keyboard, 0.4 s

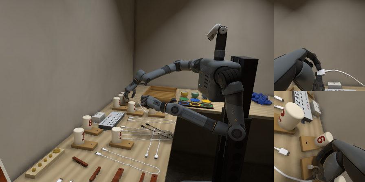R -45 521 1708, -4 96 28, -89 10 -44, 24, tips 17 26 123, 25 67 125, 6 68 125, -13 41 66. L 49 420 1244, -63 46 63, 69 70 19, 3, tips 16 -31 107, 25 -58 109, 6 -45 63, -14 -43 56. Base. Camera 607, 1 26 97, 100 -3 0

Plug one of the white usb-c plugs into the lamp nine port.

R> r3 s1 thumb 0 2 0 L> x3
